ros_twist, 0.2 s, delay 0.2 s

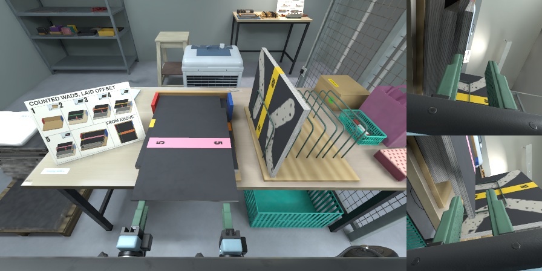R 330 -70 128, 100 0 -1, 1 -1 100, 30. L 337 188 131, 100 -1 0, 0 0 100, 30. Base. Head 0 45. Camera 109 0 674, 71 0 -70, 0 -100 0

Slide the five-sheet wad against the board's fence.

right_twist: {linear: {x: 0.107, y: -0.017, z: 0.000}, angular: {x: 0.00, y: 0.00, z: 0.00}}
right_gripper: {position: 0.030}
left_twist: {linear: {x: 0.110, y: -0.017, z: -0.001}, angular: {x: 0.00, y: 0.00, z: 0.00}}
left_gripper: {position: 0.030}
cmd_vel: {linear: {x: 0.000, y: 0.000}, angular: {z: 0.00}}
head: {pan: 0.00, tilt: 0.00}
